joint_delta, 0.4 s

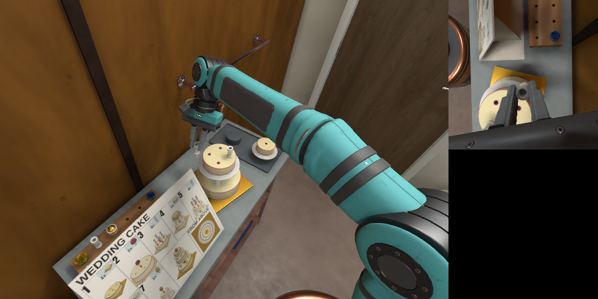R joints 24 12 86 18 92 54, 706 -218 242, -3 35 -94, 98 17 3, 18. Camera 372 173 763, 35 -59 -72, -83 -56 6

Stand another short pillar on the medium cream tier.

R564532457451561357495
